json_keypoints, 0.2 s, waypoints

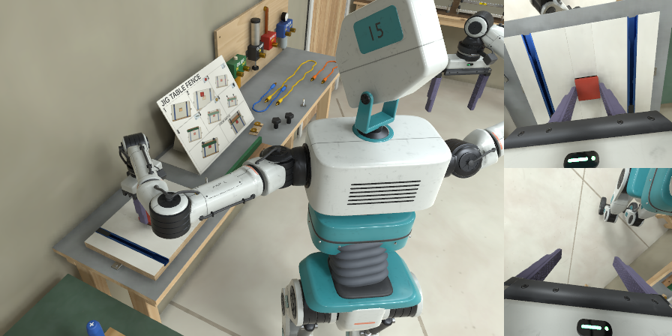R 310 -340 292, -1 0 -100, 0 100 0, 128. L 155 613 50, 0 0 -100, -85 53 0, 55. Base. Camera -763 368 965, 77 -6 -63, -8 -100 0
{"right": {"points": [310.7, -340.2, 412.0, 310.0, -413.8, 291.8, 309.8, -265.8, 292.2]}, "left": {"points": [154.9, 613.5, 170.2, 123.5, 633.3, 50.2, 186.8, 593.6, 50.3]}, "base": [0.0, 0.0, 0.000]}

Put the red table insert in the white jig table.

{"right": {"points": [310.6, -340.2, 412.1, 309.9, -413.8, 291.9, 309.8, -265.8, 292.3]}, "left": {"points": [152.1, 612.5, 167.1, 130.2, 630.3, 46.1, 185.0, 596.0, 48.4]}, "base": [0.1, 0.0, 0.000]}
